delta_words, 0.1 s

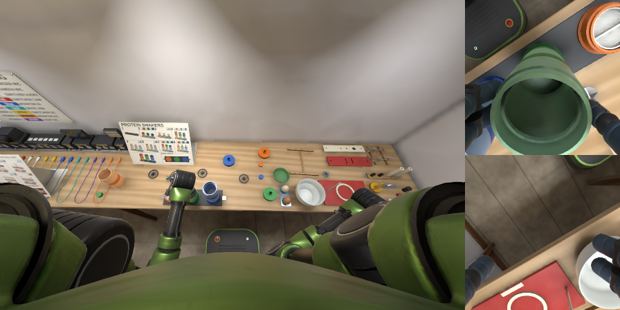R 519 755 93, 0 100 0, -88 0 48, 88, tips 0 -53 145, 12 52 147, -12 52 147. L -244 791 259, 0 100 -2, -78 1 62, 70, tips 0 44 145, 12 -43 147, -12 -43 147. Base. Camera 968, 0 86 51, 100 0 0

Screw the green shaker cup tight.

R open 1t500500500i500501500m500500500 L up 1 away 1 tipaway 1 cw 30 close 14t500482498i500514499m500515499 B500500500
